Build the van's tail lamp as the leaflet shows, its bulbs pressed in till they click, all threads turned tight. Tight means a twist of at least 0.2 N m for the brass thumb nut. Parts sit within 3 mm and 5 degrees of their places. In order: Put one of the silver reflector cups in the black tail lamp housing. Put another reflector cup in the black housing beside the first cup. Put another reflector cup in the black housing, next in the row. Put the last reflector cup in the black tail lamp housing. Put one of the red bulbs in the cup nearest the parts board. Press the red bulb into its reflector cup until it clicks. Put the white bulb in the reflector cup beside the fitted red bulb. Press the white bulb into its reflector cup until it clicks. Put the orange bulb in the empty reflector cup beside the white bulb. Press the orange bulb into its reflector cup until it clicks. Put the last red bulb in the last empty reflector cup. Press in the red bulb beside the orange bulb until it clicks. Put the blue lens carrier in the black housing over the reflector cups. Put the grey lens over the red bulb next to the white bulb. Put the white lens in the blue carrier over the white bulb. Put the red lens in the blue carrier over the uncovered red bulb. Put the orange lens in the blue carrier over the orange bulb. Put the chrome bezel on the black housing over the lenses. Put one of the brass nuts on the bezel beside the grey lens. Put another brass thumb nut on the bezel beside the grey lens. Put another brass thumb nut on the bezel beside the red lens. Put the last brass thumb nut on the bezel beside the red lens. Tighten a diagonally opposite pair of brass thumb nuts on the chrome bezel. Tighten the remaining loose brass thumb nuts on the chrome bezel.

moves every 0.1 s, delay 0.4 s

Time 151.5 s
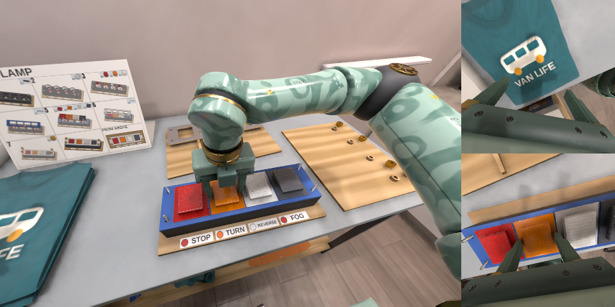C546 R497581297501600500598499521064e567529316 L376567266499600500589500455110e366539200 E486546

hold
hold
B500500503
B499500513
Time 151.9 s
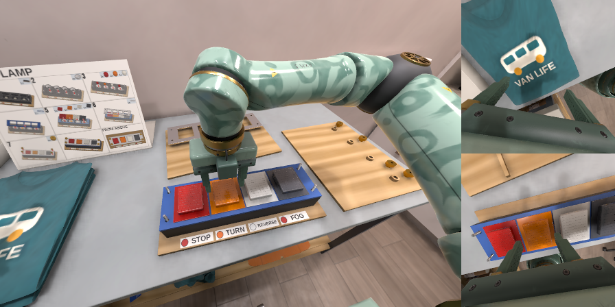C546 R497577297501600500598499521064e567528316 L376567266499600500589500455110e366539200 E486546

B498501528
B497502542
B496502554
B496501563
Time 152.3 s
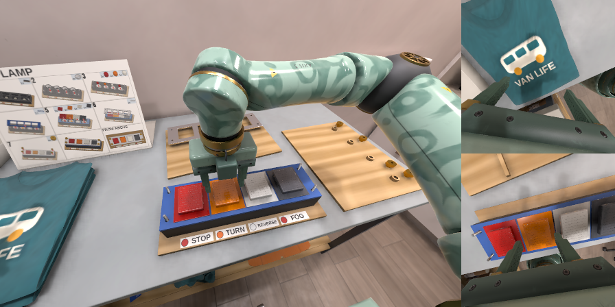C546 R497577297501600500598499521064e566528316 L376567266499600500589500455110e366539199 E486546

B496501569
B495502571
B495503573
R500499499 B495502569
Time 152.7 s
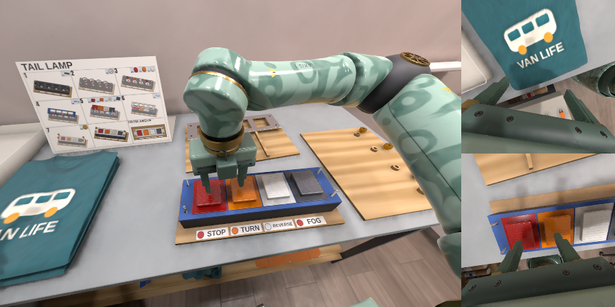C546 R497578297501600500598499521064e564528317 L376567266499600500589500455110e366539196 E486546

B496502563
B496501552
B497501540
B498501528
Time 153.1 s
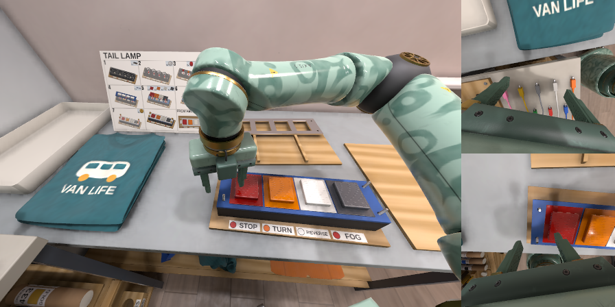C546 R497577297501600500598499521064e564528317 L376567266500600500589500455110e366539196 E486546

B499501513
hold
hold
hold
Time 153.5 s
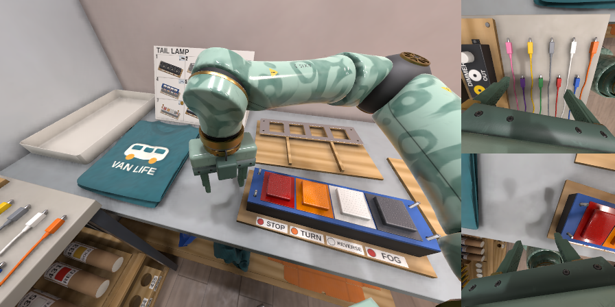C546 R497577297501600500598499521064e566528316 L376567266500600500589500455110e366539199 E486546

hold
R510500508500496500540
R522500518500492500540
R533500528500488500531
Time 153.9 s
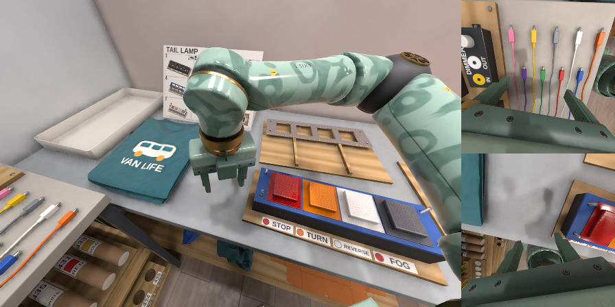C546 R497577297501600500598499521064e567528316 L376567266499600500589500455110e366539200 E486546

R540500535500485500500
R544500538500484500500
R545500538500483500500
R546500539501483500500
